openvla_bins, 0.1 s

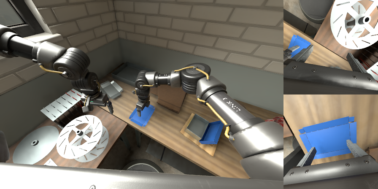R 10 112 712, 0 66 75, 49 -66 57, 100. L -225 88 527, -1 69 73, -99 -11 10, 110. Base. Head 3 49. Camera 1421, 0 -66 -75

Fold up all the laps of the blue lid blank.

128 128 128 128 128 128 232 128 128 128 128 128 128 255 128 128 128 128 128
